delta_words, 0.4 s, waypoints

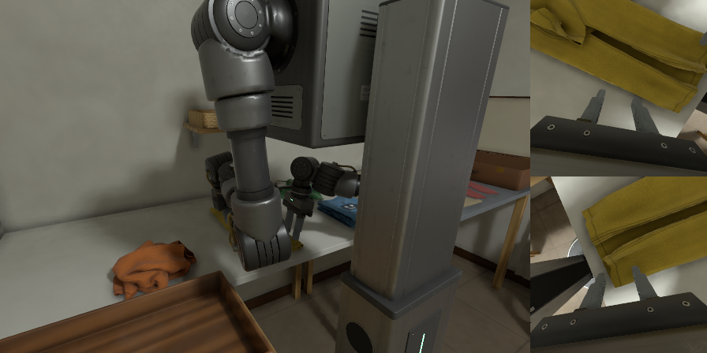R 85 422 778, -18 98 -11, -37 4 93, 46. L -103 402 804, 10 97 22, 66 10 -74, 47. Base. Camera 1234, 0 29 96, 100 0 0

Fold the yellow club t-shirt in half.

R right 15 away 7 cw 4 L right 16 up 1 away 19 cw 4 B500500530
